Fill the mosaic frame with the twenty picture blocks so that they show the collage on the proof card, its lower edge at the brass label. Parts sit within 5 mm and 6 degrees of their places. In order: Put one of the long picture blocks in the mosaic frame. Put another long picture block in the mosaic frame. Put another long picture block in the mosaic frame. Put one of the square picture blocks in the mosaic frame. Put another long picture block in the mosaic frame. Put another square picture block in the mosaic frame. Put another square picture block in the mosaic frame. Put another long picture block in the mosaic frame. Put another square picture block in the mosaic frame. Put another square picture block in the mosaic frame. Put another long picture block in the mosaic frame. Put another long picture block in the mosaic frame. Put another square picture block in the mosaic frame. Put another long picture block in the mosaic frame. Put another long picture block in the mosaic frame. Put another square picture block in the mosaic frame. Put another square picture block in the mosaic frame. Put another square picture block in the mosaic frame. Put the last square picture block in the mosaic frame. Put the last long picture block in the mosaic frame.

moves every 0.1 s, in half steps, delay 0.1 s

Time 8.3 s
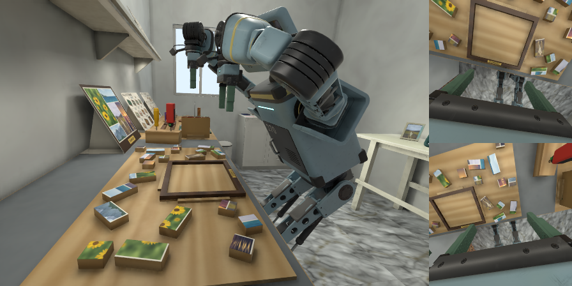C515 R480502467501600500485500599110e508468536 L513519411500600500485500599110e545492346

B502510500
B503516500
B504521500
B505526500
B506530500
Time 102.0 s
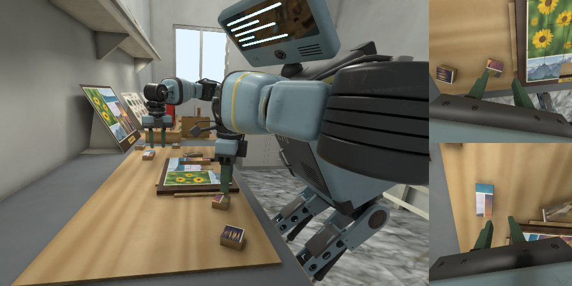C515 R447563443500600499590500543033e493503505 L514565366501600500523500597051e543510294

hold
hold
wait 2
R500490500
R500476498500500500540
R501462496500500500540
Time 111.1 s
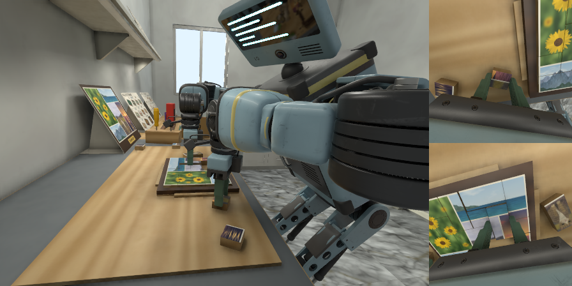C515 R483570422501600500486500599038e492506498 L511573362500600501531499595038e545515292

R498500500500500500506
hold
hold
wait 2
R500490500 L500488500
R499478504500502500507 L502476500
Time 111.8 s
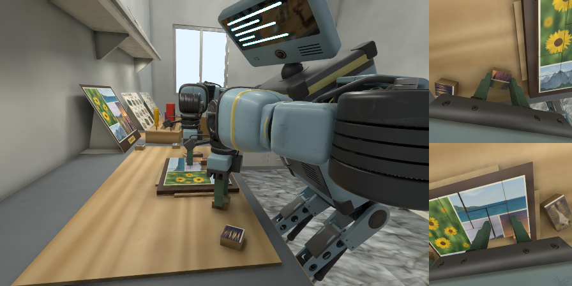C515 R483570422501600500486500599044e492506498 L511573362500600501531499595038e545515292

R493468519500514500500 L501466504500502502500
R484468541500530500500 L499464514498506500500
R472478576500552500500 L491466537498518500500
R461490604498570500500e526488590 L487474565500532500500e444478544
R456496617498580500500 L482484594500548500500
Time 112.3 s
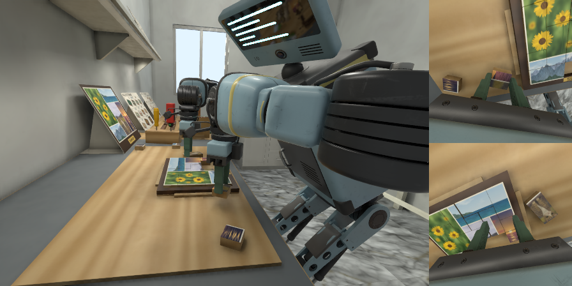C515 R480563431500600500508500600051e494503507 L510565366500600500537500593038e541511295

R454498617500582500500 L479490616500560500500
R456502617500582498500 L478496628500566500500
R456504617500582498500 L476498630500568500500e422494613
R456506615500582500500 L476502628500568500500
R457508611502580500500 L477506624502564500500
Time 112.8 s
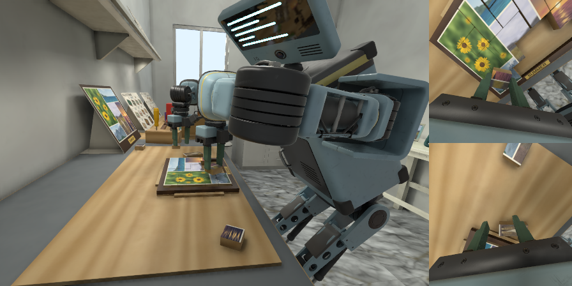C515 R468563462501600499575500566051e504503531 L505562396500600499580500561038e519508320

R463512598502568499500e533504543 L481508608502556500500
R470510577500554500500 L484508587501544502500e474506582
R479504553500538500500 L488506559501530502500e486498558
R486502534500524500500 L491504537500520500500
R494504517502512500500 L495504519500512500500
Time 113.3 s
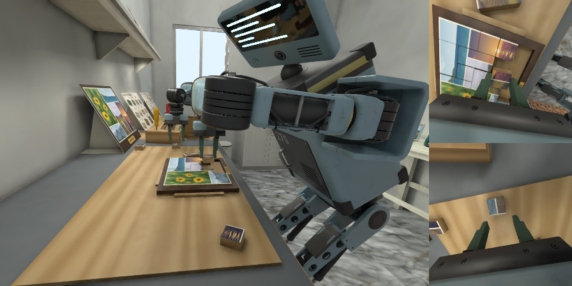C515 R459565485501600498599499515051e512504541 L500564422500600500598500518038e510509345

R498506508502506500500 L498504508
R500500502 L500500502
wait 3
R500500500
hold
hold
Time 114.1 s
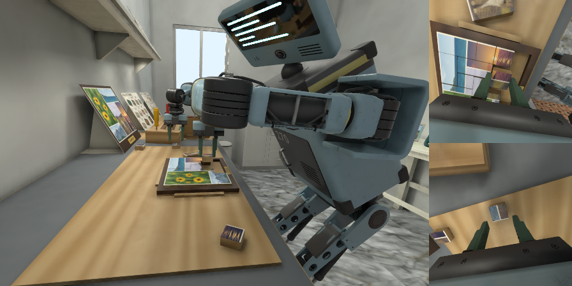C515 R458566488501600499600499509051e512505542 L500565425500600500599500513038e509510348

L500506498
L500512498
L500516498
L500518500
L500520500
L500518500
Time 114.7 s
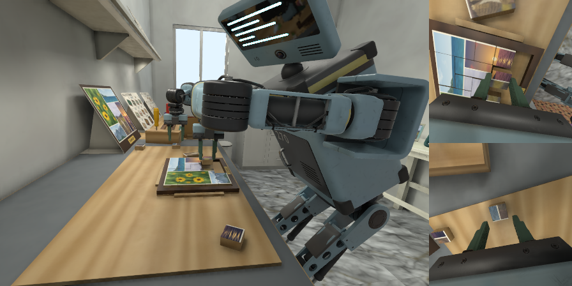C515 R458566488501600499600499509051e512505542 L500568424500600500599500513038e509512348

L495512503
L492506506
L495502505
hold
hold
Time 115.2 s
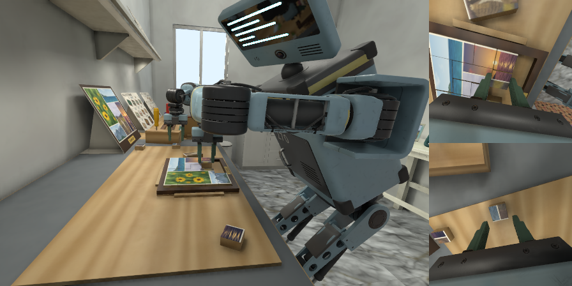C515 R458566488501600499600499509051e512505542 L499570425500600500599500513038e509513348

L500500500500500498510
L500500500500500498506
L500500500500500500500
hold
hold
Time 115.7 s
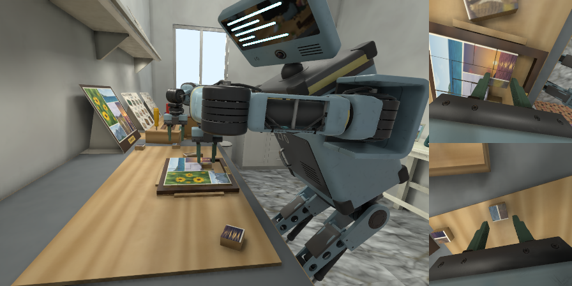C515 R458566488501600499600499509051e512505542 L499570425500600500599500513044e509514348

hold
L500490500
L500478498500500500507
R500500500500498500500 L503468480500494500500
L508468457500486500500
L516478422500474500500e520480425
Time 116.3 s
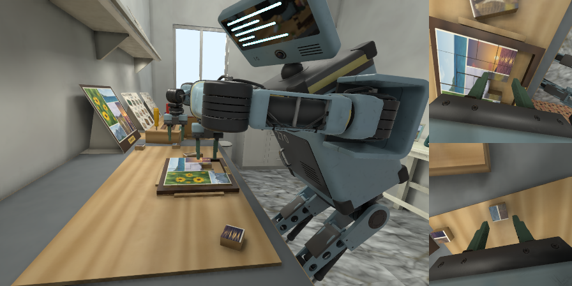C515 R458566488501600499600499510051e512505542 L499565422500600500599500516051e509511347

L521490392500466500500
L524496378500462500500
L527498377500460498500
L527498377500460498500
L527500377500460500500e577500393
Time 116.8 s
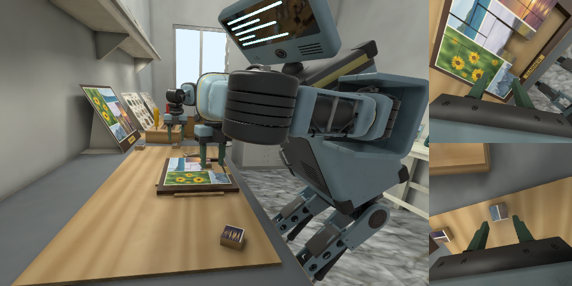C515 R458566488501600499600499510051e512504542 L505563393500600501588500547051e519510320

L524502378498462500500e585498399
L524502378499462498500e597502404
L525502376500460498500e606506414
L527508377499460498500e613512420
L526506379498462500500e616508435
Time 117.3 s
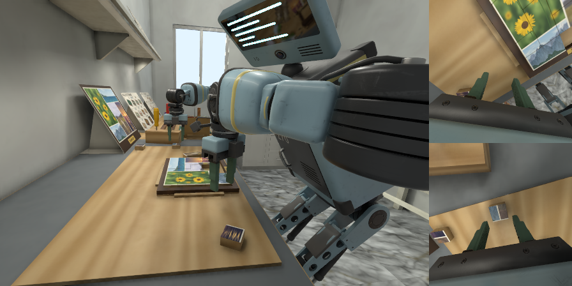C515 R458566488501600499600499510051e512505542 L512564360500600501565499576051e544511293

L526508381498462500500
L522508398500468500500
L517508418500474500500
L511506443498482500500
L507504463498488500500
